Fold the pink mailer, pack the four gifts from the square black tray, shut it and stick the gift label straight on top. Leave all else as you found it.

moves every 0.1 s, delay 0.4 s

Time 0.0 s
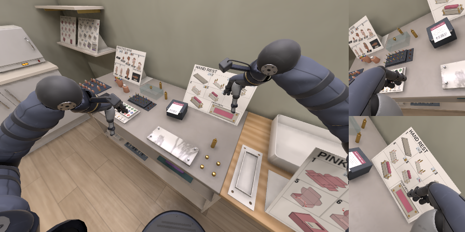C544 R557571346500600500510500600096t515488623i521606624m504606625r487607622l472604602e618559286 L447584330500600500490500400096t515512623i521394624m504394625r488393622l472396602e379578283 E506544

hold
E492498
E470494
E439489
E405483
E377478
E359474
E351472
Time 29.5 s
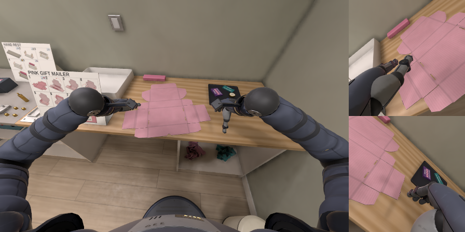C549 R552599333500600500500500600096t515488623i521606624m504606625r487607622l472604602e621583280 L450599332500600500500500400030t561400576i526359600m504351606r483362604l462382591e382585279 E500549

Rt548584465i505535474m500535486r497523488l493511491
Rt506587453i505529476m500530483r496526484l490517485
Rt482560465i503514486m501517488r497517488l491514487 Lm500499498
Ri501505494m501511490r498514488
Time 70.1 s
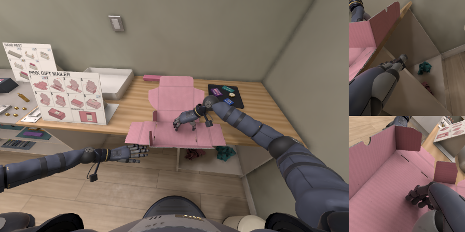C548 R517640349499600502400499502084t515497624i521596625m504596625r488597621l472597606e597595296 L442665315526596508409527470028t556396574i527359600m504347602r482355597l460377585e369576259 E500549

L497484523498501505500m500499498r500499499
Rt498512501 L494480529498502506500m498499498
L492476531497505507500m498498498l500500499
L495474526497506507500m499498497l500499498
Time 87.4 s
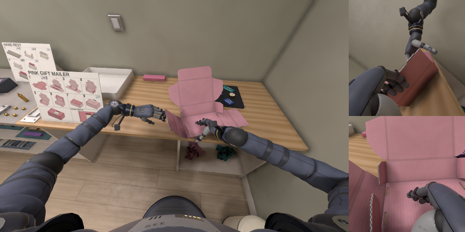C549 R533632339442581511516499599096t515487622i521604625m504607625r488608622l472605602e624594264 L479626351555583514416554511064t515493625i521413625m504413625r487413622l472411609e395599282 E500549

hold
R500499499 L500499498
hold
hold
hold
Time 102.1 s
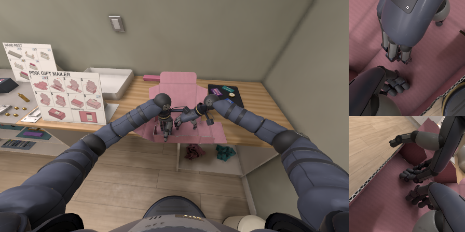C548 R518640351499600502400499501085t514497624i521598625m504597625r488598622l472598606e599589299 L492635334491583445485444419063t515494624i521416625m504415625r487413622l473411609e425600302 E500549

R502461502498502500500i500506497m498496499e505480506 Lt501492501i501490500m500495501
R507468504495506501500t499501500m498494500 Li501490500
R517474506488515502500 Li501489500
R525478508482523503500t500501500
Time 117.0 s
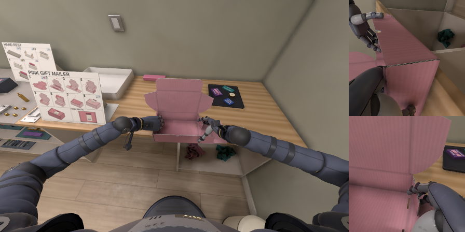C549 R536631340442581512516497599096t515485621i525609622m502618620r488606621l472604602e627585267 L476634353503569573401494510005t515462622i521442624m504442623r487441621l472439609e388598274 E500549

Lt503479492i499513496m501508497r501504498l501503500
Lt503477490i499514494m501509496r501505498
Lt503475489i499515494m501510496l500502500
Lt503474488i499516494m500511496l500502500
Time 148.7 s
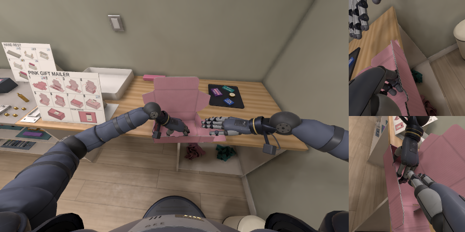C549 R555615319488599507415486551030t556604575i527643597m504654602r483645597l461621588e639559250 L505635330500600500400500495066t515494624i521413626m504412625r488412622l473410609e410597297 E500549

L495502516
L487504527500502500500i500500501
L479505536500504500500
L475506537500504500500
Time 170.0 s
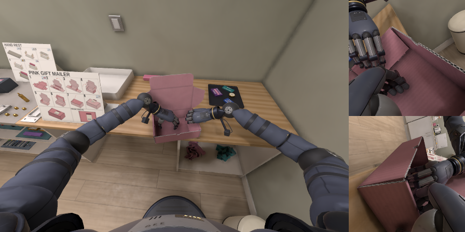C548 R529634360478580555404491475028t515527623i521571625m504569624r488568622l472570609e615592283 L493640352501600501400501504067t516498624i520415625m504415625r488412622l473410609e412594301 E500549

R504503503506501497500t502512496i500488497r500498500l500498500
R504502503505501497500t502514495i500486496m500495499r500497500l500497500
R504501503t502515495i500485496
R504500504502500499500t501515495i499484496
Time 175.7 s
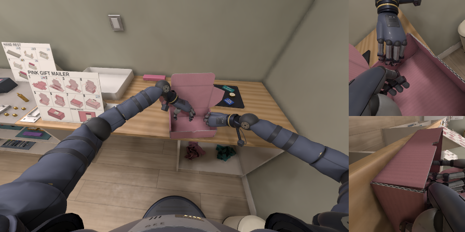C549 R555634359502569572400506497004t512538623i519556624m505557624r488556621l473556609e627585267 L514628358500600500400500504066t515494625i521413625m504412625r488412622l473410609e431587310 E500549

Lt552455486i503461487m500468498r499483499l497493497
Rt507534482i498483492 Lt550434468i505455478m501447486r497465493l493485493
Lt518426455i504466479m501454482r495452478l489473482
Lt489441460i502483486m501472484r496463479l490474480
Lt480467478i501494493m500489491r498480485
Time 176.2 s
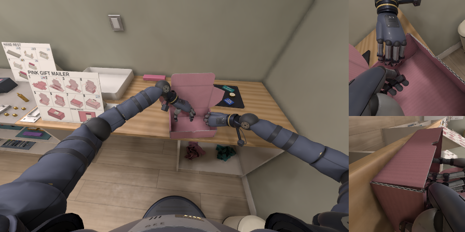C549 R555634359502569572400506498004t513538623i522557624m505557624r488556621l473556609e627585267 L514628358500600500400500504065t546477624i522395623m504399626r487406622l472409608e431587310 E500549

Rt508534482i501484493 Lt488489494i501495494m500492492r499493493l497493492
Lt494497500l499497496
L498503497500498500500l499496495
L494508492500496500500
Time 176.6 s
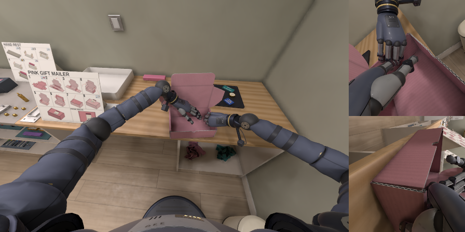C549 R555634359502569572400506497004t513538623i518557624m505557624r487556621l473556609e627585267 L514628358500600500400500504028t562399575i526360601m505352608r483358601l462382591e431587310 E500549

L490514487500494500500
L489516485499494500500t501500499
L493518487499495500500t500500499
R500501500 L500518490500497500500
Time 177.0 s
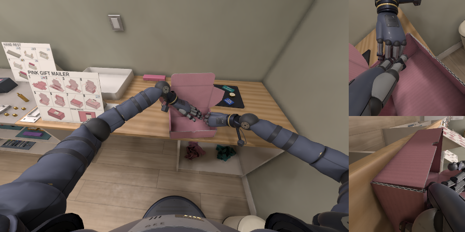C549 R555634359502569572400506497004t513538623i518557624m505557624r487556621l473556609e627585267 L513629356500600500400500501030t556396575i527357597m504347602r482355598l461380589e429589309 E500549

L511519494500498500500t499500500
L522519499
L527517501
L526512502
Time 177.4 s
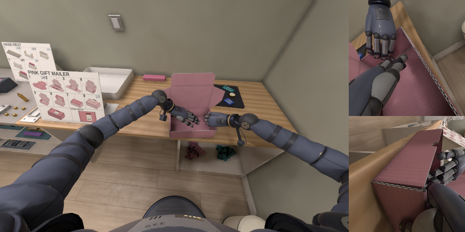C549 R555634359502569572400506497004t513538623i518557624m505557624r487556621l473556609e627585267 L511637351500600500400500494029t556396574i527357597m504347602r482355598l461379588e424594305 E500549

L523507502
L519504501
L513505500
Rt509534482m500490495 L506507500
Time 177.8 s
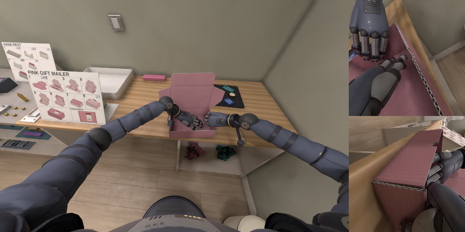C549 R555634359502569572400506497004t513538623i518557624m505557624r487556621l473556609e627585267 L520644350500600499400500493030t556396574i527357597m504347602r482355598l461379588e433596305 E500549

L501509500
L500513500
L500513499m499500500
L500510499
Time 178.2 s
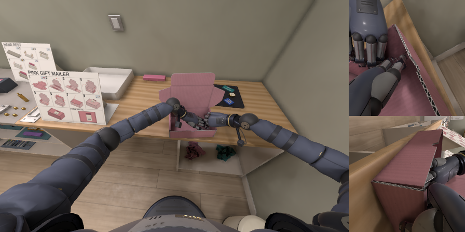C549 R555634359503569572400506497004t513538623i518557624m504557624r487556621l473556609e627585267 L526646351500600500400500493029t556396574i527357597m505347602r482355598l461379588e438597306 E500549

hold
Lm498503504
L501506499i500501501
R499501501500499501500t505519493i501492498m500495498r500497499 Lm498504505
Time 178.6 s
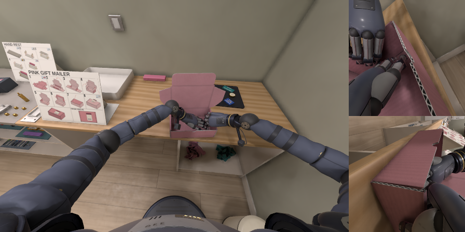C549 R556634360503569572400507498004t513538623i518556624m504556623r487556621l473556609e628585268 L526648351504600501400504493031t556396574i527356596m505344598r482355597l460379588e438599305 E500549

R499500501500497500500t500501500i500499500m500499500r500500501 Lm498505506r501501501
R499500501500496500500t500499500i500501500m500502500r500502500l500502500 Li500501501m498505506
R500499502500495501500t500498500i499503500m500503500r500503500l500503500 Lm498506507r501501501l500501500
R500495502498496502500t500498499i499504500m500505500r500505499l500505500e501493503 Li500501502
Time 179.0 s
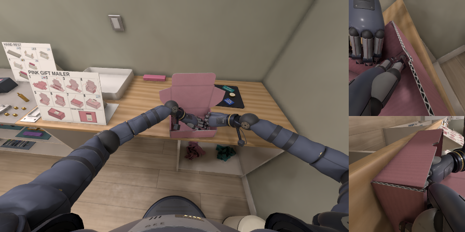C549 R556634360502569572400507497004t513538623i518557624m504556623r487556621l473556609e628585268 L526648351504600501400504493031t556396574i527356596m505344599r482355597l460379588e437599304 E500549

R500489501495499503500t501492500i500509501m500509501r500509500l500509500 Lm498507508
R500482501491501503500t501486500i502513501m500511501r500513500l501511501 Lm498507509l499496495
R500476500487502504500i503509501m500509501l500510500 Lm498508509r501501501
R500473500484502504500t501494500i502505500m500506501r500507500l500508500 Li500502502
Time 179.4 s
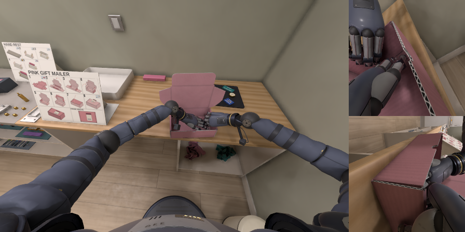C549 R555634360497570572401506491012t513533624i517559624m504559624r487559621l473559609e628583268 L526648351504600501400504493031t556396574i527356596m504344599r482355597l461381590e437599304 E500549

R501475499481502504500i502502500l499505500 Lm499507508
R505479500479502504500t501501500i501501500 Li501501501m499508509r500501502
R512484500477502504500 L498507500499500505500i501500500m500509510
R517488501476502503500t500501500 Lm500510510r500501501
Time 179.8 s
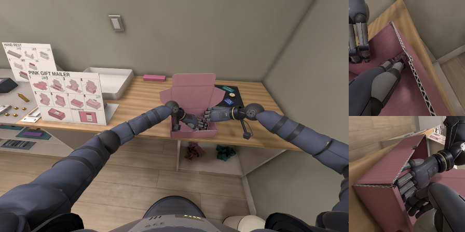C549 R555625359495581558400499493035t514520624i520571625m504571625r487572621l473571609e628580272 L527648351504600501400504493031t556396574i526357597m503344599r483355597l461379588e438599304 E500549

R521490502476501503500 Lm500510511r500500501
R517493502482501502500 Li501500500
Lm500511511
R502500500498500500500 Lr500499499
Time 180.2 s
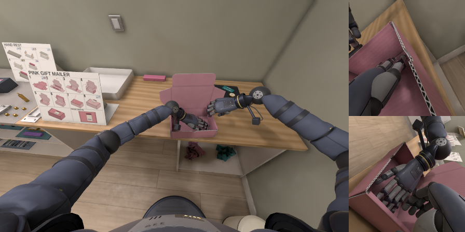C549 R559618357491595529400492497036t515521624i521572625m504572625r487573621l472574610e625577279 L527648351504600501400504493031t556396574i526356597m504345600r483356598l460379588e438599304 E500549

R501501500 Li500501500
Lm500512512r500500499
Rt504502501i500504501m500501500 Lr500499499
Rt529516498i501524499m500513503r500505501l500501500 Li500499500r500500499
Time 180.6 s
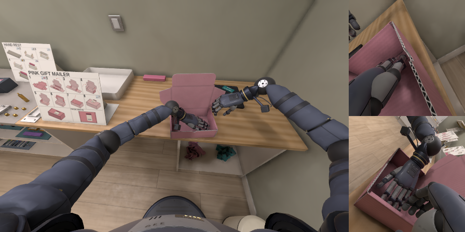C549 R563616357490599514401490499035t515522624i521572625m504572625r487573621l472574610e623576282 L527648351504600501400504493031t556396574i527356597m504345600r483355598l460379588e438599304 E500549

Rt548536485i503546491m500541501r499522502l497510499 Lm500512513r500501500
Rt547554468i505556479m500559492r497543496l493525494 Lr500501501
Rt520562457i505546475m501560479r496556483l490536485 Li499500500m500513513
Rt494551461i503526481m501536481r497544480l492534481 Li500501500m501513513
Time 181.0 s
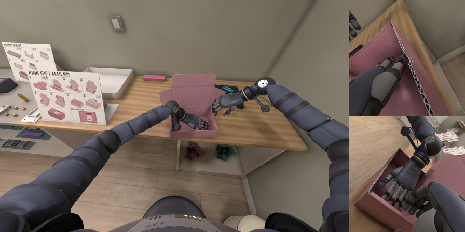C549 R563616357490599514401490499037t523525625i521579626m504575626r487574622l472574610e623576282 L527648351504600501400504493030t556396574i527357596m504345600r483354596l460379588e438599304 E500549

Rt484529479i501511490m501516488
Rt490509494i500504495m500510490r499510491l499508493 Lm501514514
Rt494503500m500507493r499507492l499506494
R504507501498500502500 Ll500501500
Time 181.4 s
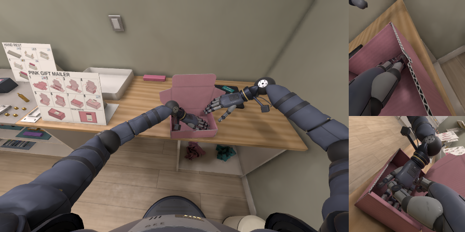C549 R563616357490599514401490499034t569592581i526639602m504644612r483632610l462610597e623576282 L527648351504600501400505493030t556396574i527356597m504345600r483355597l460379588e438599304 E500549

R510519501495499506500
R515530501493499509500t499501499r500501499l499501498 Lm501515514
R518536501491498511500l499501498e491514504 Ll499496495
R515534501492498509500
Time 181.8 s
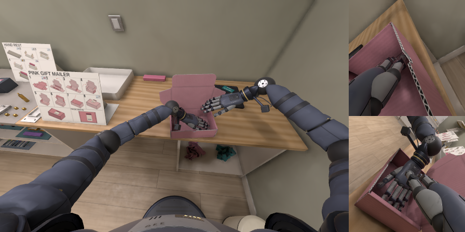C549 R564617357489599513401489499030t556603575i527643597m504653602r482644598l461623586e623577282 L527648351505600501400505493030t556396574i527357597m504346601r483355597l460379588e438599305 E500549

R509527502496499505500l500501498
R504520501498500502500
R501514500
R501512501l500502498 L498505500m500515514
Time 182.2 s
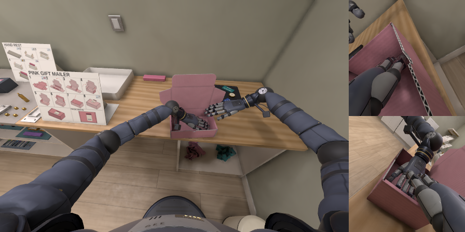C549 R570630356474597501403474499029t555604574i527643597m504653602r482645597l460622587e619582284 L527648351505600501400505493030t556396574i527357597m504346601r483355597l461380589e438599304 E500549

R500513501 L499501502
R500512501 L500498504499499505500
R500510500l499499500 L500498504
R500508500l499498502 L500500503499499504500m499511510
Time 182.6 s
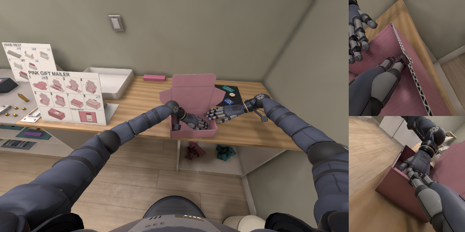C549 R571637357472596499404472499029t555604574i527643597m504653602r482645597l461622586e617585285 L527648351505600501400505493029t556396574i527357597m504347602r483355597l460379588e438599305 E500549

R500507500 L501501502
R500508500l499497503 L501503502m497509508
R500509500l499496504 L501504502m497505504
R500511500i500499502r500499501l498496504 Lm496503503
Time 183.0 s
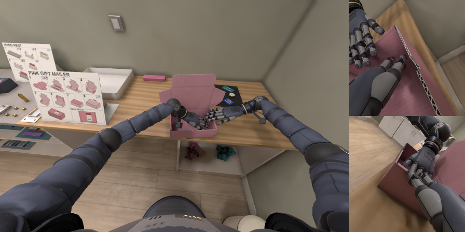C548 R571639357471596501404471499029t555604574i527644596m504653602r482645597l461626581e616587285 L528646352503600501400503493027t556396574i527357597m506352608r483355597l460379588e439597306 E500549

R500513500l498495504 L500504502m496502502
R501515500l498495505 Lm496501501
R501516500i501498502r500499502l498495504 L501504502m496499499
Rl498495504 Lm496498498
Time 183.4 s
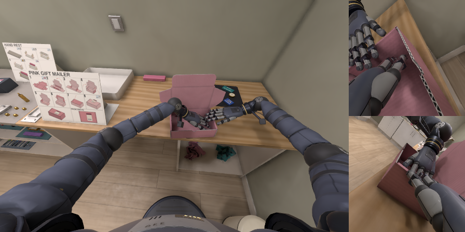C548 R571639357470595502405470499030t555604574i527645595m504653602r482645597l460626582e616587285 L529645353502600501400502493026t556396574i527357597m506354610r483355597l460379588e441597307 E500549

R501515499i501497504l498496504 Lm495497497
Ri500496505r500499502l498496503 Lm495497497
R502514499r501497503l498496503 L500505502m495496496
R502512499i500496505l498497502 L497506502m495495495
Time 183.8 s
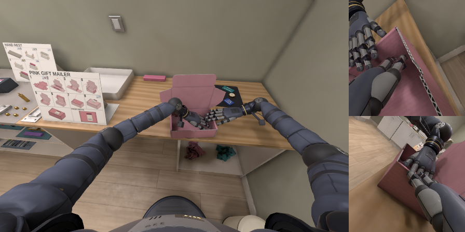C548 R571640358468595503405468498031t555604574i527646594m504653602r482646596l460626582e616588285 L529645353502600501400502493026t556396574i527357597m506354610r483355597l460379588e441597307 E500549

R502510499i500496505r501495506l498497502 L494507503m495495494
R502508500i500496505r501494507l498498501 L494508503
R502505500i500496504r501493507l498499500 L496509502m496498497
R502502499i500497503r501497503l498499499 L498509501m498500500
R502499499i500497502l498501497 L499509502m498500501
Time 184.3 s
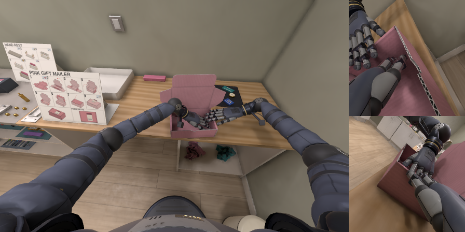C548 R571640358468595503405468498030t555604574i527645596m504653602r482647595l460625582e616588285 L528646353502600501400502493028t556396574i527357597m504350605r483355597l460379588e440597306 E500549

R502499500i500501499r501499500l499501497 L500509502i499501501m499502504
Ri500503497r501500498l499503494 Li499501502m499503504l500501500
Rr501501497l501502497 Li499501502m499505506
Rr500501496l501501499 L499506500m499505506r499502502
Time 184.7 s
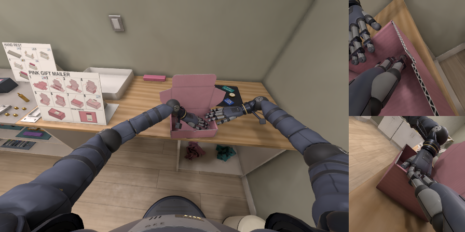C548 R571638357470595501405470499028t555604574i527641600m504653602r482644600l459623585e617587284 L527648352502600501400502493031t556396574i527356596m503344598r483354597l460379588e439598305 E500549

Rr500501496l501501499 Li499501502m499506507r499502502l499496495
R501500501r500501496l501500500 Lm499505505
R501493501r500502499l501500500 L498509500i499501501m500507508
R501486501r500502500l500501499 L498511500498500505500m500508508r500501501
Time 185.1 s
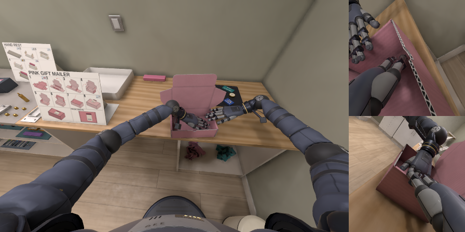C549 R571637357472596500404472499029t555604574i527643597m504653602r483643601l459624584e616586285 L527648353504600501400504493032t556396574i527356596m503343598r483354596l461381590e439599305 E500549

R499480501500500499500e507489499 L498513499498501505500m500508508
R497477501500501498500e508486499 L497515499m500506504e504497503
R492471502500502493500 Lm501509508
R487468503499503489500 L497514499498501507500m501508506
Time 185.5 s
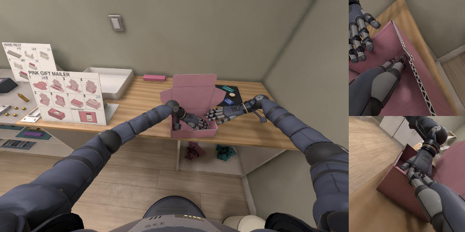C549 R571636357473596499404473499029t555604574i527643597m504653602r483645597l460623586e617585284 L527648353505600501400505493031t556396574i527357597m503344599r482355597l460380588e439599305 E500549

R486469503499503488500 Lm501505504l500498497
R487474503500503489500 L497513498i501501500m502506506r500502502
R492485502500502493500 Li501502501m502507507
Li501501500m502508509
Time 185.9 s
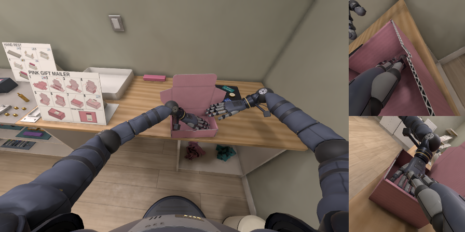C549 R568624357480598500402480501029t555604574i527643597m504653602r483645597l460625583e620578285 L527649353506600501400506493031t556396574i526356597m503344597r482355597l460379588e438599305 E500549

Li501502501r501503504
Li502501499m503508510
Li502501499m503509511
Li502500497m503509511r501504505
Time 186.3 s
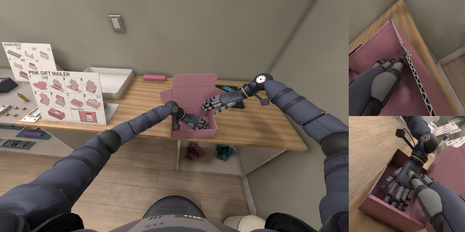C549 R565615357493600500400493505029t555604574i527643597m504653602r483645597l460625583e620574287 L527649353506600501400506494032t556396574i526355595m503344596r482354595l461380588e439599305 E500549

R501501501 Lm502510512r500504505
Li501499496
Li500502500m502511513r500505506
R501501501 Li499499500
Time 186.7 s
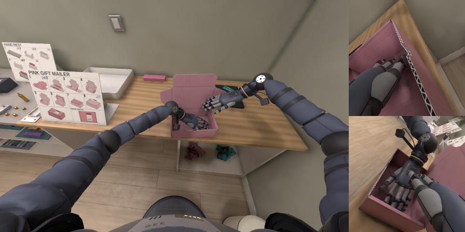C549 R565615357493600500400493505029t555604574i527643597m504653602r483645597l460625583e620574287 L527649353506600501400506493032t556396574i527354594m504343596r483354596l461380588e438599305 E500549

Li499499501m503512514
Li499499501r500504505
R501501501t503498501i500499501 Li500502504m503512514
Rt519481512i498491510m500494506r500498502 Li500503504m503514516
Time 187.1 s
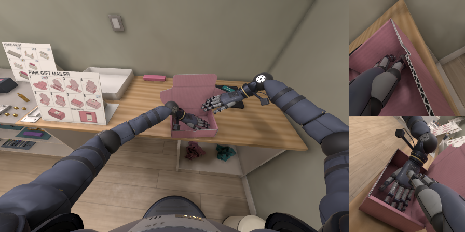C549 R565615357493600500400493505029t555604574i527643597m504653602r483645597l460625583e620574287 L527649353506600502400506493032t556396574i528355592m504343596r482354596l461380588e438599305 E500549

Rt522452530i496478519m500483514r501490509l502497504 Lm503515517
Rt500424544i495468523m500467520r503481515l506490511 L498512498498501508500i500502503m503516517r500505505
Rt457410540i496477515m500466516r504475517l509487514 Li500502503m503515516r500505505
Rt445428521i498483508m500475509r504473515l509486513 Lm503515516
